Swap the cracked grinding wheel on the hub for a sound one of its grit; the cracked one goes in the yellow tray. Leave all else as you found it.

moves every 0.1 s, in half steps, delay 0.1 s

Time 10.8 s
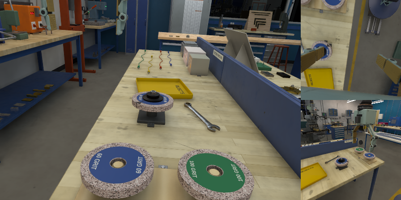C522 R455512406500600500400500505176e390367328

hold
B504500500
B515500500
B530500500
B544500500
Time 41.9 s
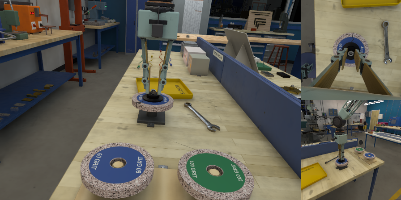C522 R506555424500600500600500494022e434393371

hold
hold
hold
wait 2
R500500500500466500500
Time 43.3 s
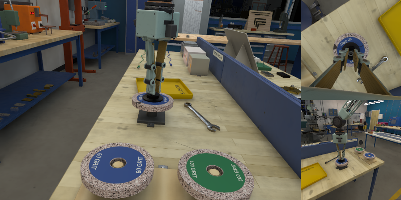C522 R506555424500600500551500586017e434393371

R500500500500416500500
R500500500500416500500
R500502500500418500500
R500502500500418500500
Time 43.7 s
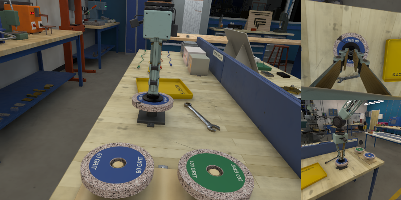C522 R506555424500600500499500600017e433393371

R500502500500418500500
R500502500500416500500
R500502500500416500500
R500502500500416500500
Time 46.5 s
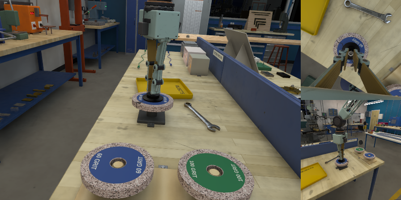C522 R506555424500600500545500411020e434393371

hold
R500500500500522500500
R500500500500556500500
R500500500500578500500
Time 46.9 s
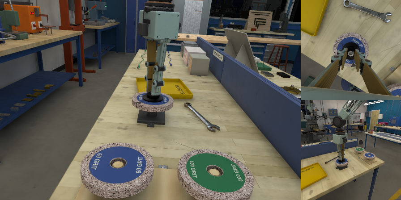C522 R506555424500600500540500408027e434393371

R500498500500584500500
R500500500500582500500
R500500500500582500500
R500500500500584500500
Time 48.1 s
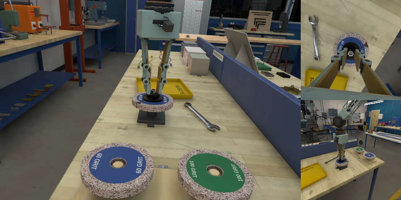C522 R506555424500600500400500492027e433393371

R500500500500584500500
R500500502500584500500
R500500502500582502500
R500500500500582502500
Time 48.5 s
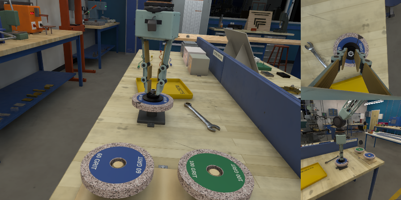C522 R506555424500600500411500545027e433393371

R500500498500582500500
R500500500500584500500
R500500500500584500500
R502500500500582500500
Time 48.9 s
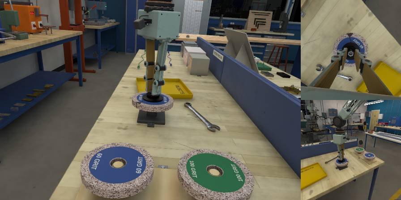C522 R506555424500600500460500592027e434393371

R500498500500582500500
R500500500500584500500
R500500500500584500500
R500500500500582500500
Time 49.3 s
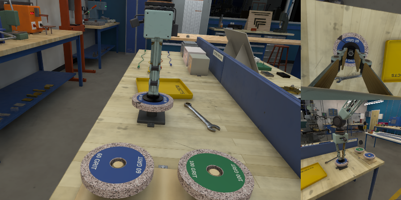C522 R506555424500600500513500599027e434393371

R500500500500582500500
R500500500500582500500
R500500500500584500500
R500498500500582500500
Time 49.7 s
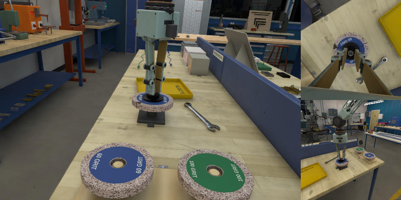C522 R506555424500600500568500573027e434393371

R500500500500582500500
R500500500500580500500
R500500500500574500500
R500500500500558500500
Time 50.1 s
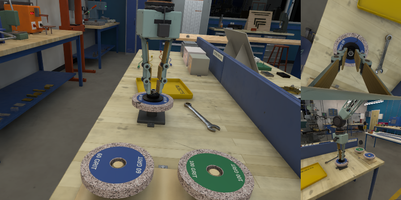C522 R506555424500600500598500521027e433393371

R500500500500532500500
R500500500
hold
R500500500500498500473
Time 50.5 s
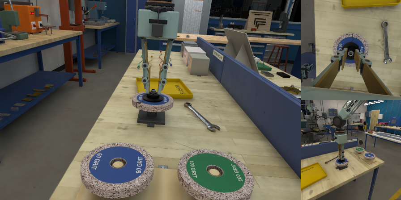C522 R506555424500600500600500494027e434393371

hold
R500500500500500500500
hold
hold
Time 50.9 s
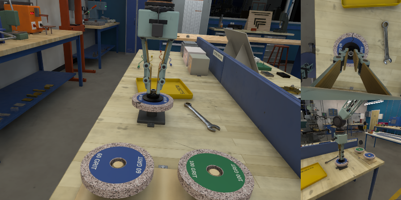C522 R506555424500600500600500494018e434393371

hold
hold
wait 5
R500498500500466500500
R500498500500432500500
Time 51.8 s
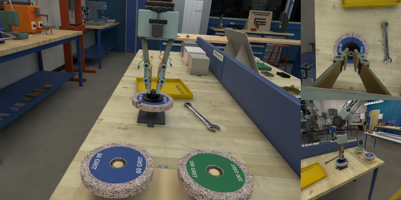C522 R506555424500600500600500494017e434393371

R500498498500418500500
R500498498500416500500
R500500500500416500500
R500500500500418500500
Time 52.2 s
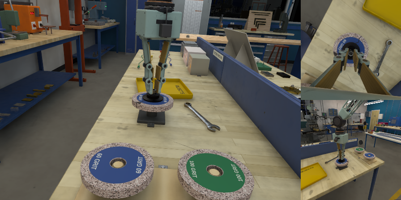C522 R506555424500600500588500548017e433393371

R500500500500418500500
R500500500500418500500
R500500500500416500500
R500500500500416500500
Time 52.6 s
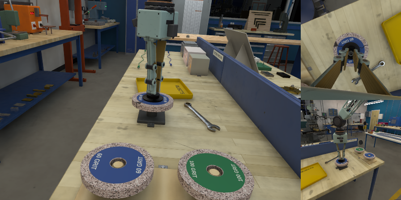C522 R506555424500600500545500590017e433393371

R500500500500416500500
R500500500500418500500
R500500500500418500500
R500500500500418500500
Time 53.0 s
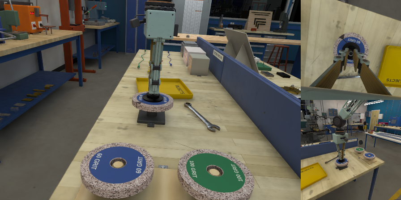C522 R506555424500600500484500599017e434393371

R500500500500418500500
R500500500500416500500
R500500500500416500500
R500500500500418500500
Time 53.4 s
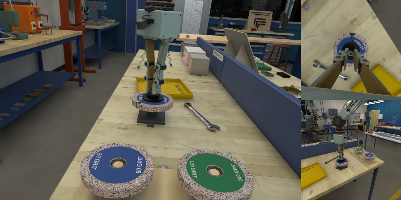C522 R506555424500600500430500571017e434393371

R500500500500418500500
R500500500500418500500
R500500500500416500500
R500500500500416500500
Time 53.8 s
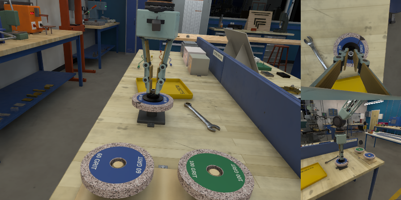C522 R506555424500600500402500518017e434393371

R500500500500418500500
R500500500500418500500
R500500500500416500500
R500500500500416500500
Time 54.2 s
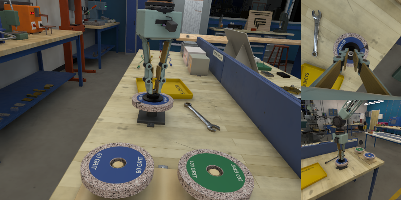C522 R506555424500600500413500451017e434393371

R500500500500418500500
R500500500500418500500
R500500500500418500500
R500500500500416500500
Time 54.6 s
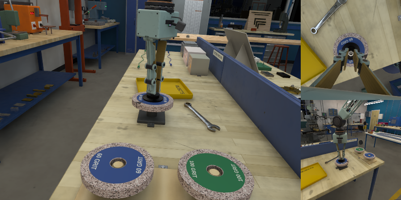C522 R506555424500600500451500413017e434393371

R500500500500416500500
R500500500500418500500
R500500500500424500500
R500500500500430500500
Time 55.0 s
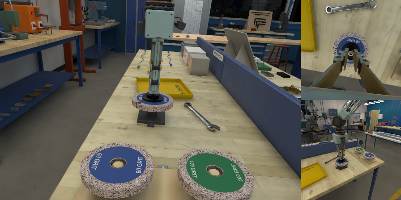C522 R506555424500600500510500401017e433393371

R500500500500450500500
hold
R500500500500496500500
hold
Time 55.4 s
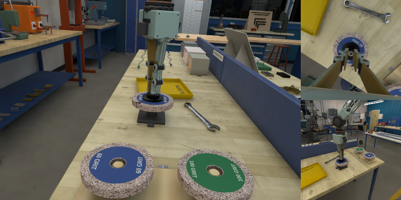C522 R506555424500600500545500411017e433393371

hold
R500498500
R500492500
R498482496
R497474490500502500500
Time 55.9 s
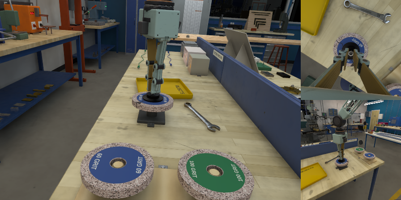C522 R506553424500600500545500411017e433392370

R494474467500504500500
R489484438500506500500
R483492414500506502500
R481496403500506502500
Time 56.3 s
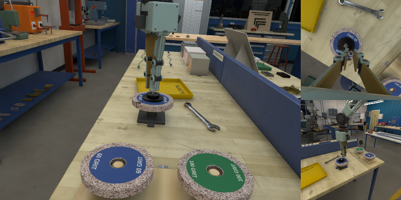C522 R504549415501600500542500409017e430388366

R479508401500508502500
R480524405498508502500
R485550418496508502500
R487572438496506502500
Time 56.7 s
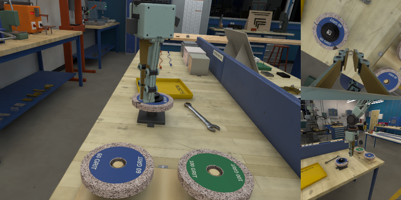C522 R500552394501600502537501407017e429381354

R492590461496506502500
R496594477496508500500
R497582490
R498562498
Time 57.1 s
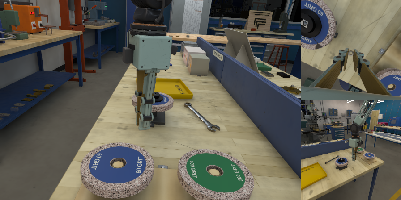C522 R498571387499600500532500405017e438388354

R500540500
R500528500502500498513
R500514500
R500504500500500500500
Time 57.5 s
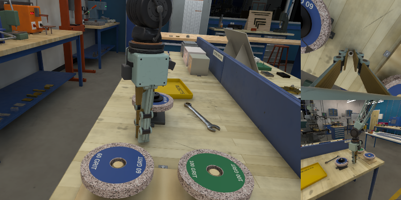C522 R498579386500600500532500405018e443394357

hold
hold
R498502500
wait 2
R500498500
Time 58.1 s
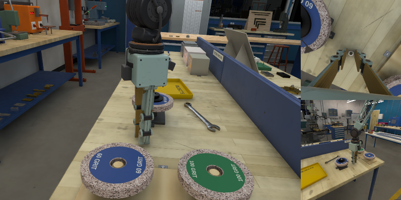C522 R498579387500600500532500405030e443394357

R500478500
R500452500500500500533
R500424502
R503408508
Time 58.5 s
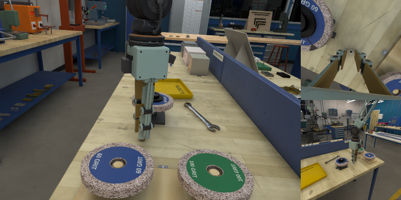C522 R498573387500600500532500405030e441391356

R504400521
R506406535
R511430560
R519454583
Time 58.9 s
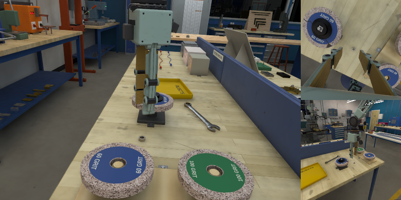C522 R499551394501600500532500405063e429381353

R521480597
R521494601
R521504599
R518508589
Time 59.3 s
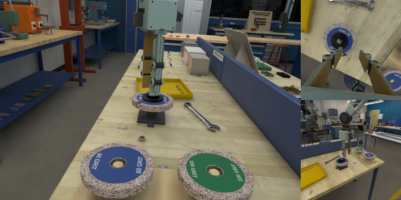C522 R503548412500600499532499405063e429385361

R513512564
R508514539
R504510517
hold
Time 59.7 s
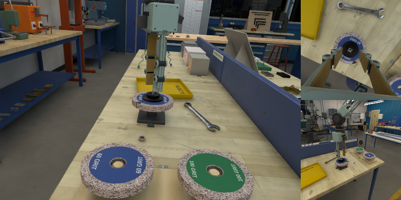C522 R506551424500600499532499405063e432392370

hold
hold
R500520500
R500538500
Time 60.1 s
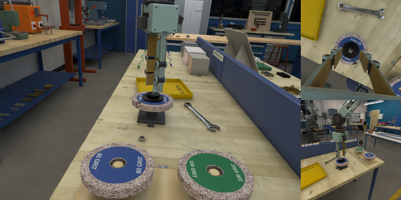C522 R506551424500600500532500405063e432391370

R500542500
R500526500
R500510500
R500504500
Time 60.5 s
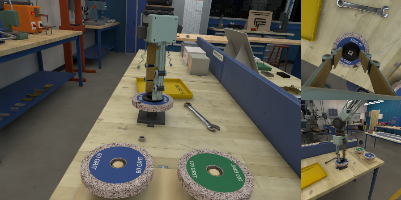C522 R506558424500600500532500405064e435395372

hold
R500500500500500500461
hold
hold
hold
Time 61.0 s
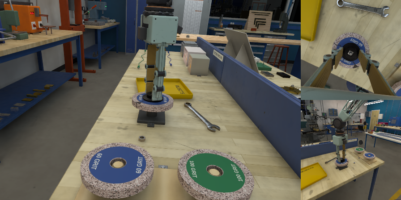C522 R506558424500600500532500405047e435395372

hold
hold
hold
hold
R500486500
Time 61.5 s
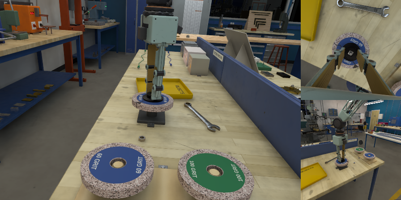C522 R506558424500600500532500405045e435395372

R500470500
R502452496
R509446489500502500500
R532452463
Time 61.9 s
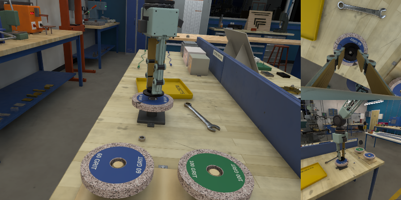C522 R506550423500600500531500405045e432391369

R555468436500502500500
R571488419
R572498417500504500500
R571510419
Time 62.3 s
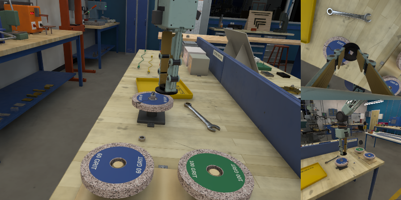C522 R518546410499600501530501405045e436390362

R567524423498504498500
R553552439
R539578456498502498500
R523598474
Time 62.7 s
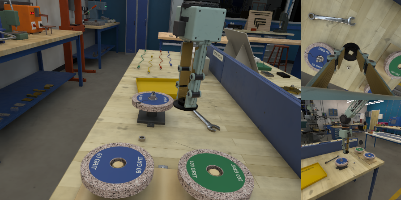C522 R531557394499600501528501404045e449398354

R510598485498502498500
R503582494
R500560500
R498536502
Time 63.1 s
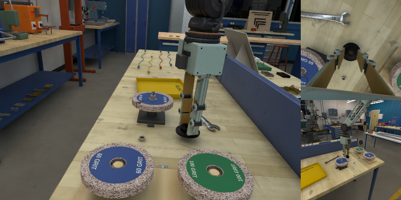C522 R533573392499600500527500404045e455406356

R500526502500500498514
hold
R498502500
hold
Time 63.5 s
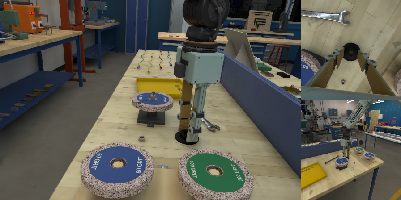C522 R533577392500600500527500404059e457409357

hold
hold
R500476500
R500446500500500500540
R498416504500500500540
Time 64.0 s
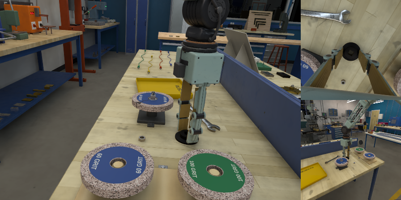C522 R533576392500600500527500404060e457408357

R493406509498500500540
R479406526498500502540
R461418544500500502540
R447450562500500502540
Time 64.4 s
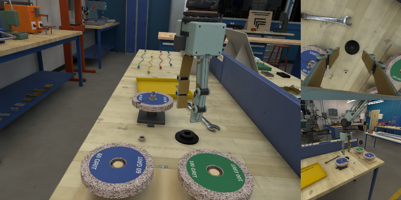C522 R531557395501600500527500404092e448398355

R435476575500500502540
R428496583500500502540
R428502583500500502533
R435512577
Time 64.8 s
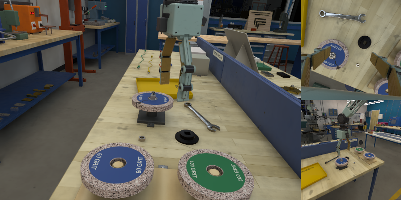C522 R518550410501600500527500404150e438392362

R444526566
R463534540
R482532518
R496520504
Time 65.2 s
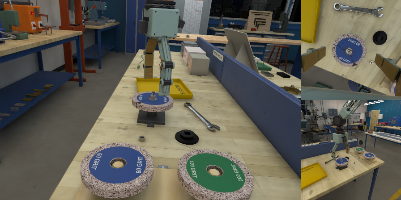C522 R506554423501600499527499404168e433393371

hold
hold
hold
R500526500
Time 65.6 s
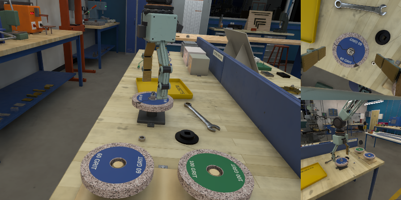C522 R506557424500600500527500404168e434394371

R500548500
R500558500
R500542500
R498524500
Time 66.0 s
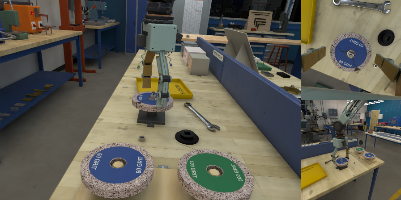C522 R505566424500600500527500404168e438399374

R500510500
hold
R500498500500500500460
R500500500500500500460
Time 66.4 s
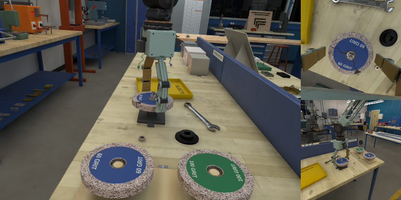C522 R506568424500600500527500404168e438400374

R500500500500500500460
hold
R500500500500500500464
hold
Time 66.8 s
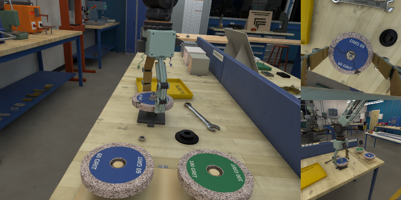C522 R506568424500600500527500404145e438400374

hold
hold
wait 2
R500486500
R500470500
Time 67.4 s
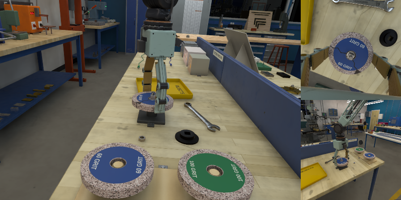C522 R505568424500600500527500404144e438400374

R500448500
R502434504
R505426531500498500500
R511432564500494500500
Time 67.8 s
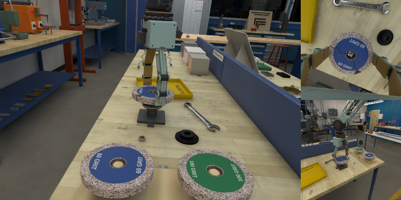C522 R506558424500600500527500404144e434394372

R514460590498490500500
R517488604500490498500
R518498611502490498500
R518494609504492498500
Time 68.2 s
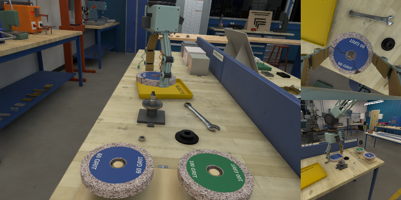C522 R508551441499600498532499405144e434400380

R518494609504492496500
R518496609504490496500
R518496611504490496500
R518498609504490498500
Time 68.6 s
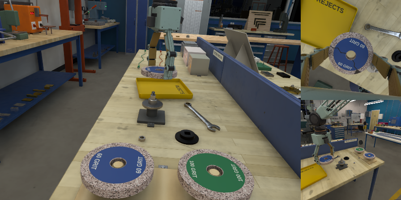C522 R512551464499600498539498408144e436413393

R518500609504490498500
R518504607506490497500
R517524600506492497500
R515546586504492496500
